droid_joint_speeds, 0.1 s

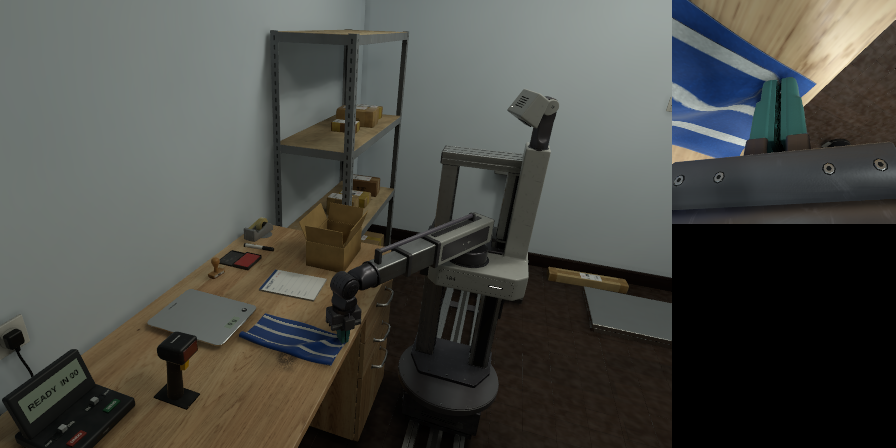R joints 30 108 108 0 -90 106, 585 -306 768, 0 0 -100, -69 72 0, 2. Torso joints 481. Base. Camera 1629 40 1647, -85 -31 -42, -35 93 3

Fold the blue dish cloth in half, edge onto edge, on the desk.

[0.00, 0.000, 0.000, 0.00, 0.00, 0.00, 0.84, 0.000, 0.000, 0.000, 0.00]
